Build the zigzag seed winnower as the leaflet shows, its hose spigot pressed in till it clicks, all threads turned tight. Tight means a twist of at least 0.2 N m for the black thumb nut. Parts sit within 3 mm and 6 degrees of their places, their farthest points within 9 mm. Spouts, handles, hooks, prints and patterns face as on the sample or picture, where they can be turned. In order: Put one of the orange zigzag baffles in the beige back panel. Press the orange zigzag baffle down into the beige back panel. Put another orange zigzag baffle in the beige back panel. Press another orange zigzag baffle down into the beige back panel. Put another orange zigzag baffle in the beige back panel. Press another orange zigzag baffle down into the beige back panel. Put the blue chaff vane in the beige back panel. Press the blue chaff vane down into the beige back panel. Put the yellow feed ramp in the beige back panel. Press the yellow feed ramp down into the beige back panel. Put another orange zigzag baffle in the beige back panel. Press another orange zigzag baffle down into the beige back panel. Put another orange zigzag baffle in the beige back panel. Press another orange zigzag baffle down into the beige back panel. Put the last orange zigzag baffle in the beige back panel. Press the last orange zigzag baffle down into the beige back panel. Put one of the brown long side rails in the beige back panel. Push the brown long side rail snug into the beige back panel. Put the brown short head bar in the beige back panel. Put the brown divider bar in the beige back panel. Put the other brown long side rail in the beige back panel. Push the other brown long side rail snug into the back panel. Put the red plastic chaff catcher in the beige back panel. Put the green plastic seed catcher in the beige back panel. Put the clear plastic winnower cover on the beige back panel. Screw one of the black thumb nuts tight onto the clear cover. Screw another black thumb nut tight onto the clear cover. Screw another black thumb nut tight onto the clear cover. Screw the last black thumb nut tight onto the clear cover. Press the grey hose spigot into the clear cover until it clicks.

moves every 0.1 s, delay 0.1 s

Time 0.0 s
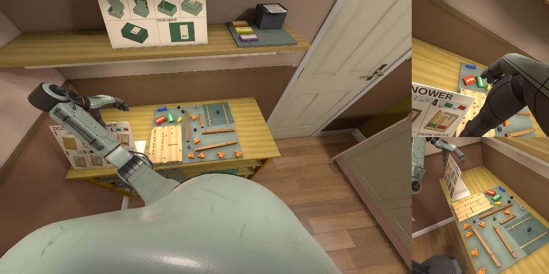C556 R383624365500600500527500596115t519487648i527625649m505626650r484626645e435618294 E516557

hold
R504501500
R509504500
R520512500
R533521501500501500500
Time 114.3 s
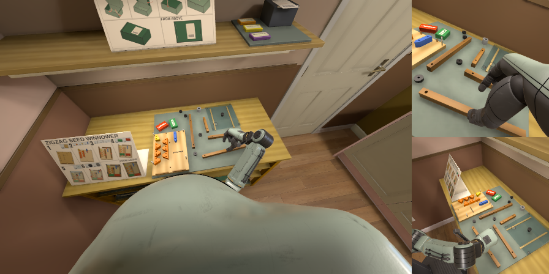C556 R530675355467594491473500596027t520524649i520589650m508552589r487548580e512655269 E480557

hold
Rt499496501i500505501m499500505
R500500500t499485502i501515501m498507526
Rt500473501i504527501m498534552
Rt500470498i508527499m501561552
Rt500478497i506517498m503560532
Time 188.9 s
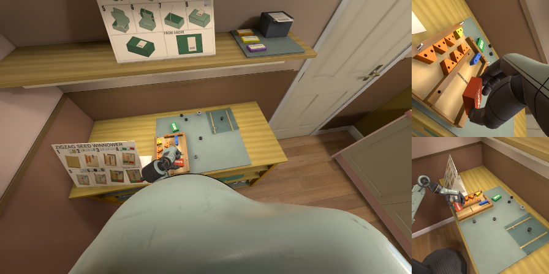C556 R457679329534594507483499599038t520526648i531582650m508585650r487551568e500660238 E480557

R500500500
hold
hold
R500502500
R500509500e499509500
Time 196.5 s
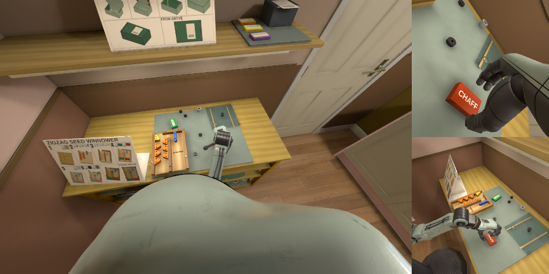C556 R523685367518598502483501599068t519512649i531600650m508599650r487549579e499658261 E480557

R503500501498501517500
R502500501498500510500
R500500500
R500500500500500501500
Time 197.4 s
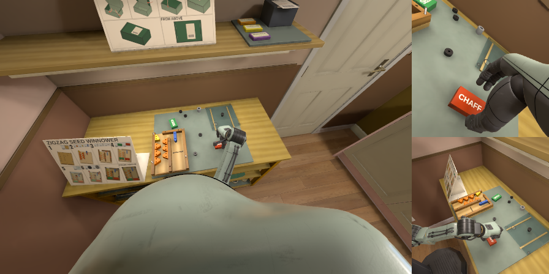C556 R524685367500600500483500599068t519512649i531600650m508599650r487549579e502658264 E480557

R498516501t500505500i500495500m500495500
R500514500t500504500i500495500m500495500
R500510500t500504500i500495500m500495500
R500506500t500504500i500495500m500495500
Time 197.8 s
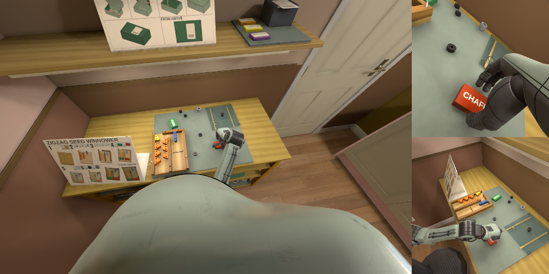C556 R523692368500600500483500599056t520518649i531593650m508593650r487549579e501658263 E480557

Rt500504500i500495500m500495500
Rt500504500i500495500m500495500
R500500500t500504500i500495500m500495500
Rt500499500i500495500m500499500
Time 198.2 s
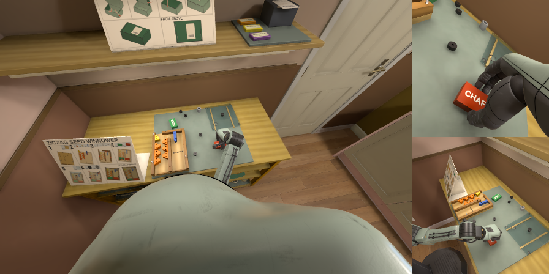C556 R523693368500600500483500599046t520522649i531587650m508587650r487549579e501658263 E480557

Rt500503500i500499500m500499500
Rt500509498i500497499m500496498r500500498
Rt501516498i499495499m500493498r500500496
Rt501517497i499493499
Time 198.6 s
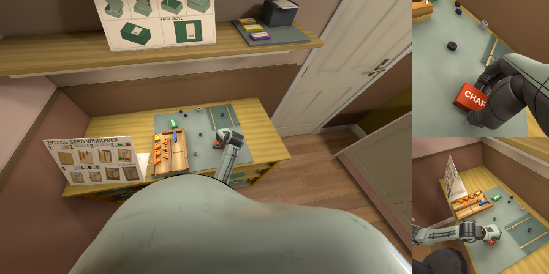C556 R523693368500600500483500599044t520523649i531586650m508586650r487549578e501658263 E480557

Ri499492498m499492498r500500497
Ri499491498r500500497
Rm499491497r500500497
Rt501516497r500501497
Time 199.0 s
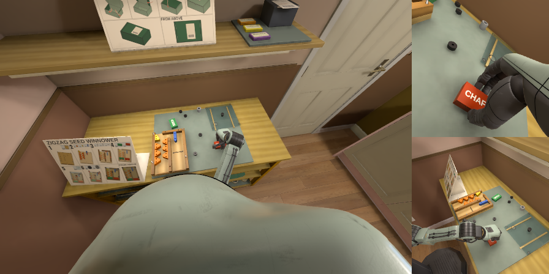C556 R523693368500600500483500599043t520524649i530586650m508586650r487549574e501658263 E480557

Rm500492498r500501497
R500499500
R500495499r500501497
R498488499
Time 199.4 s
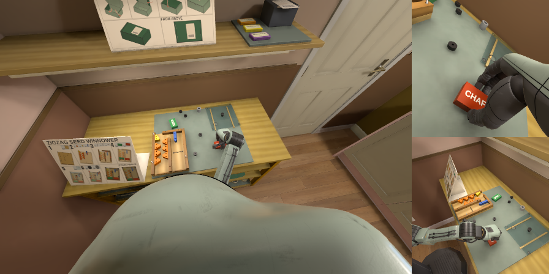C556 R523692368500600500483500599043t520523649i530585650m508585650r487550570e501658263 E480557

R490477496
R481468492r500502498
R469466486
R458469482
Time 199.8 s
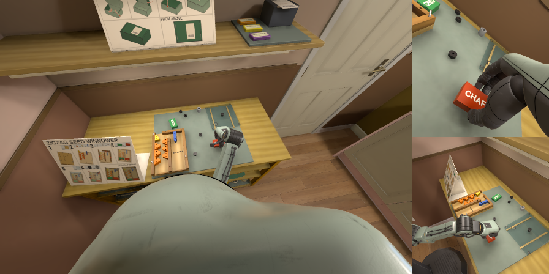C556 R517681365500600500483500599043t520523649i530585650m508585650r487552568e499658261 E480557

R452478480
R449488478
R448495478
R448499478
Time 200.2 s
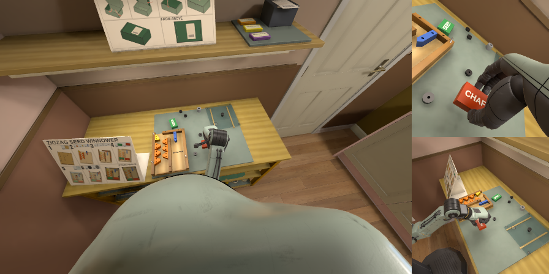C556 R496673356501600500483500599043t520523649i530585650m508585650r487552567e494660253 E480557

R448501478
R449501478
R450500478
R451500479
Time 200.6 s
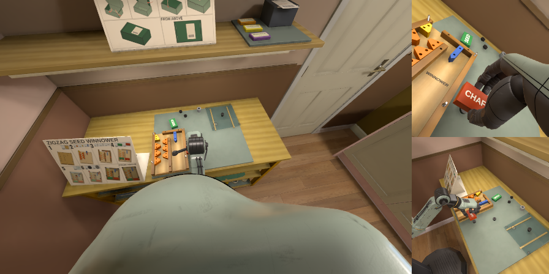C556 R473673347501600500483500599043t520524649i530585650m508585650r487552567e494660244 E480557

R458500482499499501500
R465500486
R477500491
R488500495
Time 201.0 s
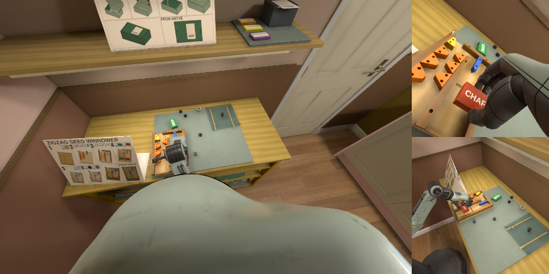C556 R456673339501600500483500598043t520524649i530585650m508585650r487552567e494660243 E480557

R496500498
hold
R500500500
hold
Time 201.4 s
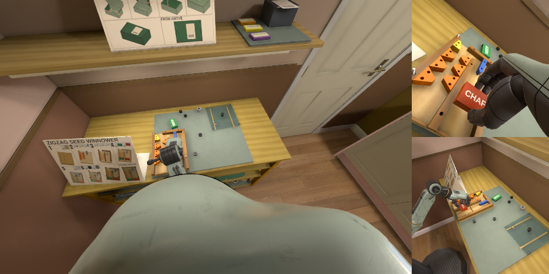C556 R454673338500600499483501598043t520524649i530585650m508585650r487552567e494660243 E480557

hold
B493500500
B481500500
B473500500
B475500500
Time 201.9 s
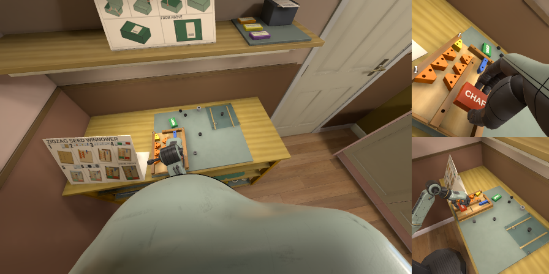C556 R454674338500600499483501598043t520524649i530585650m508585650r487552567e495660240 E480557

B487500499
hold
hold
hold
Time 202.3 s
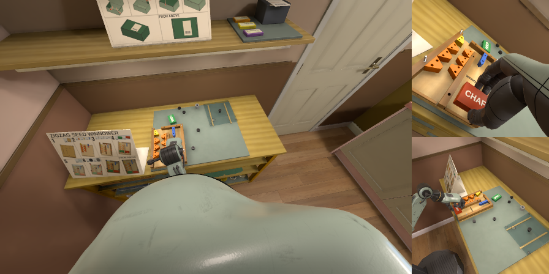C556 R454673338500600500483500598043t520524649i530585650m508585650r487552567e494660243 E480557

hold
hold
hold
hold
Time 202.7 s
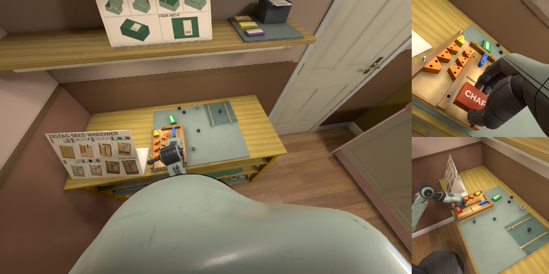C556 R454673339500600500483500598043t520524649i530585650m508585650r487552567e494660244 E480557

R499505502
R500508500
R500509499
R500509500
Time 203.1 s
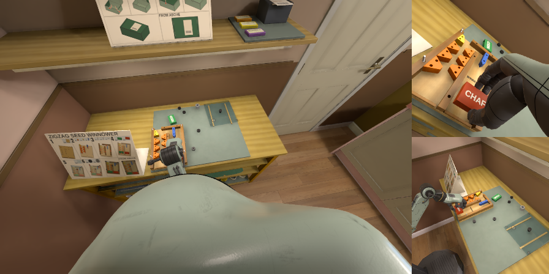C556 R454675338500600499483501598043t520524649i530585650m508585650r487552567e495660242 E480557

R499510501
R499509501
R500505501
hold
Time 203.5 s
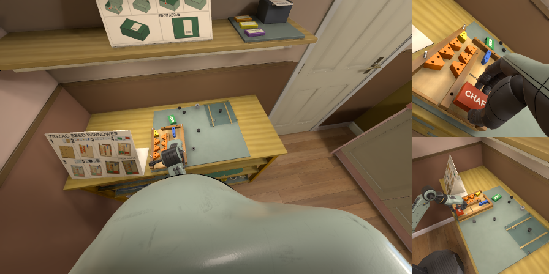C556 R454679339500600499483501598043t520524649i530585650m508585650r487552567e496660240 E480557

hold
hold
R500500499501500499500
R500502498502499499500
